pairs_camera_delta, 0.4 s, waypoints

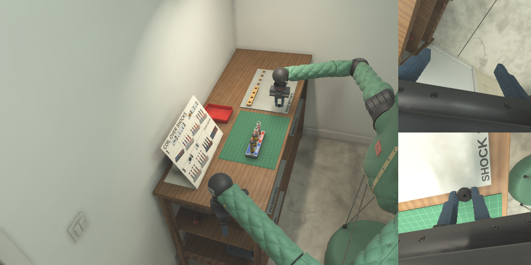R 479 -168 2081, 13 73 67, 93 15 -34, 24. L 100 335 1348, 13 73 67, -3 68 -73, 110. Base. Camera 1395, -12 -73 -67

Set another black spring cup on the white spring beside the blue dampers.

R: position x=-79 y=+40 z=-111 rotation rx=-0.2 ry=+0.0 rz=+0.0 grip=-23 | L: position x=+0 y=+0 z=+0 rotation rx=+0.1 ry=+0.0 rz=+0.0
